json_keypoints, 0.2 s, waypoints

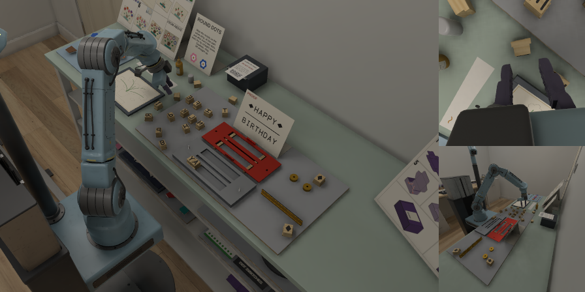R 528 263 56, 31 -28 -91, -68 -74 0, 34. Camera -190 -774 1087, 46 49 -74, 73 -68 0
{"arm": {"points": [490.9, 296.2, 165.6, 545.8, 282.6, 56.4, 509.4, 243.0, 56.2]}}

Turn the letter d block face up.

{"arm": {"points": [494.7, 291.4, 160.9, 549.4, 278.5, 51.5, 513.2, 238.7, 51.3]}}
